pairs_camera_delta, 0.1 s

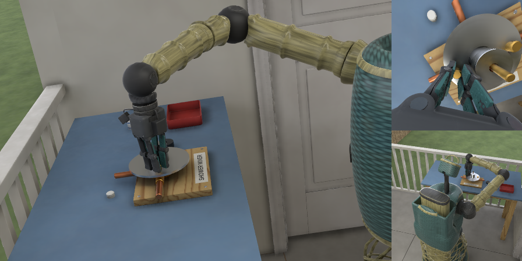R -104 84 1411, 14 91 40, 66 -38 64, 17. Base. Camera 702, -15 -91 -39

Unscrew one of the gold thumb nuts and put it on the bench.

position x=+0 y=+1 z=+0 rotation rx=-4.1 ry=-24.9 rz=-10.8 grip=-17 | base forward=+0 left=+0 turn_left=+0.0
